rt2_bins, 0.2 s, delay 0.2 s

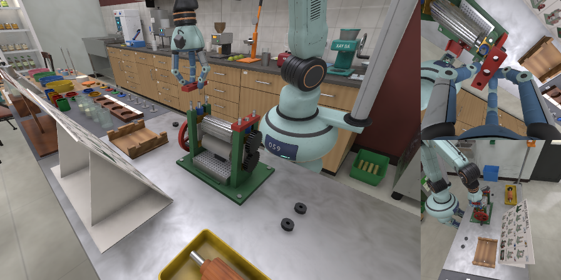R 361 -169 261, 0 9 -100, 13 -99 -9, 18, tips 0 -27 147, 8 9 143, -7 9 143. Base. Camera 751 278 424, -61 -59 -52, -69 72 -1

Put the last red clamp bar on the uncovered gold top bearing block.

0 129 131 125 128 128 123 249 128 128 128 128 128 128 128 128 128 128 128 128
